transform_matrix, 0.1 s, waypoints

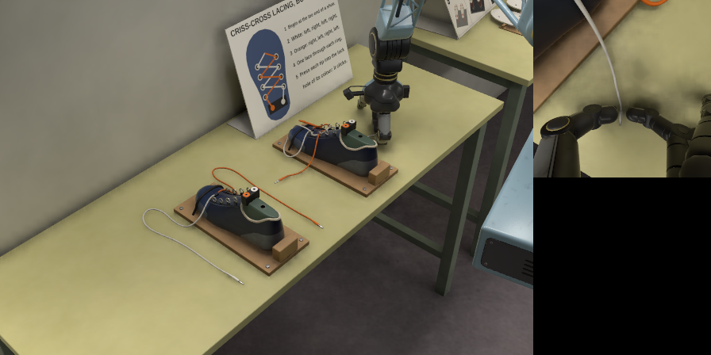R 591 -453 3, 1 -1 -100, 55 -84 1, 11, tips 0 -19 157, 30 125 157, 0 16 160, -30 124 157. Base. Camera 60 969 1087, 41 -66 -63, -86 -52 -2
matrix: 0.837 0.547 0.014 0.591 0.547 -0.837 -0.009 -0.453 0.006 0.015 -1.000 0.003; gripper: 0.011; thumb: 0.000 -0.019 0.157; index: 0.030 0.125 0.157; middle: 0.000 0.016 0.160; ring: -0.030 0.124 0.157
base: 0.000 0.000 0.000

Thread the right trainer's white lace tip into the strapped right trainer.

matrix: 0.831 0.556 0.003 0.591 0.556 -0.831 -0.009 -0.453 -0.002 0.009 -1.000 0.000; gripper: 0.012; thumb: 0.000 -0.019 0.158; middle: 0.000 0.017 0.160; ring: -0.030 0.124 0.158
